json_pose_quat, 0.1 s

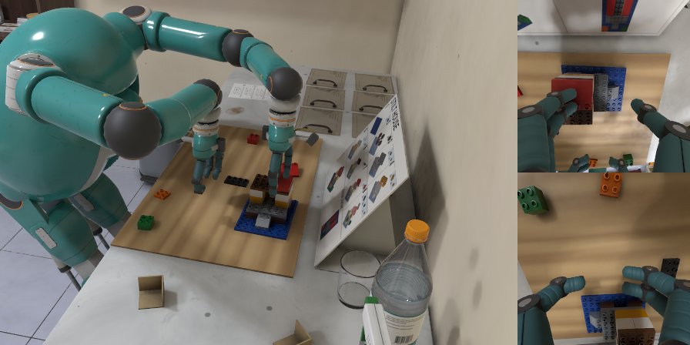R 400 -88 79, 0 -1 -100, 2 100 -1, 46, tips 0 -32 130, 12 31 131, -12 31 130. L 576 -89 125, 1 -6 -100, -1 -100 6, 78, tips 0 48 145, 12 -46 146, -12 -47 149. Base. Camera 738 -1040 739, -18 83 -52, 97 24 4
{"right": {"position": [0.400, -0.088, 0.079], "rotation": [0.002, 0.011, 1.000, -0.004], "gripper": 0.046, "thumb": [0.000, -0.032, 0.130], "index": [0.012, 0.031, 0.131], "middle": [-0.012, 0.031, 0.130]}, "left": {"position": [0.576, -0.089, 0.125], "rotation": [0.031, 0.999, -0.005, 0.006], "gripper": 0.078, "thumb": [0.000, 0.048, 0.145], "index": [0.012, -0.046, 0.146], "middle": [-0.012, -0.047, 0.149]}, "base": [0.000, 0.000, 0.000]}

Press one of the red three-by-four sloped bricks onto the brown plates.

{"right": {"position": [0.400, -0.087, 0.080]}, "left": {"position": [0.576, -0.089, 0.136], "rotation": [0.049, 0.999, -0.005, -0.002], "index": [0.012, -0.047, 0.146], "middle": [-0.012, -0.048, 0.150]}}
